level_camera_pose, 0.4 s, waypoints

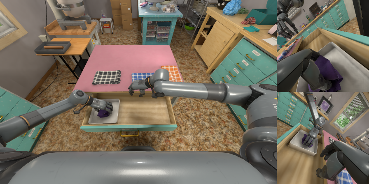R -14 506 345, -12 99 5, -95 -13 29, 39, tips 17 19 123, 26 74 125, 6 75 125, -15 75 121. L -252 660 290, 10 99 -1, -100 10 -1, 62, tips 17 -8 124, 27 -86 125, 6 -86 125, -16 -86 121. Base. Head 0 54. Camera 696, 0 81 58, 100 0 0
R496626336488599505405487529039t500500500i500500500m500500500r500500500 L437665322510599499400510499062t500500500i500500500m500500500r500500500 B500500500 E500500

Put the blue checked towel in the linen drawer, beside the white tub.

R496626336488599505405487530038i500499500m500498500r500499500 L436665323509600499400509499074t500505500i501494500m500494500r499495500 E500499
